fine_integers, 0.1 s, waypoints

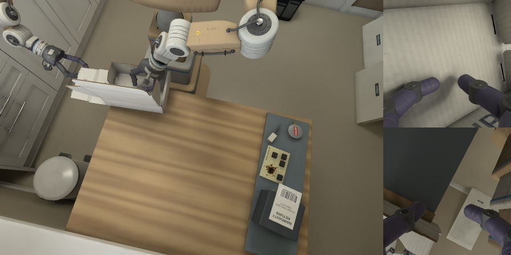R 344 -293 806, 12 84 -53, -90 -13 -41, 42, tips 0 -32 146, 0 26 146. L 374 -29 852, 24 -49 -84, -14 -87 47, 19, tips 0 20 146, 0 -16 144. Base. Camera 703 215 1547, -28 -2 -96, -21 98 5
34400,-29287,80572,-17950,12333,5328,4192,0,-3207,14557,0,2644,14566,37397,-2898,85192,26053,-1084,3641,1928,0,2008,14643,0,-1580,14388,0,0,0

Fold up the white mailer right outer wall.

34881,-28710,83118,-18526,11424,4724,2957,0,-2207,14357,0,1844,14365,37365,-2697,83878,26060,-1081,3554,5978,0,2018,14639,0,-5584,14890,18,-60,-8
